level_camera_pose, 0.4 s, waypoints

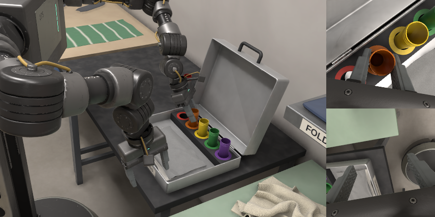R 3 670 716, 20 97 11, -85 23 -47, 85. L 161 782 1151, 47 87 -17, -34 0 -94, 32. Base. Camera 863, 3 55 84, 100 -6 0
R501668429520597511415523453085 L540696538547587483466500406032 B500500500

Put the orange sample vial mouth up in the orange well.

L540697538547587483466500406000
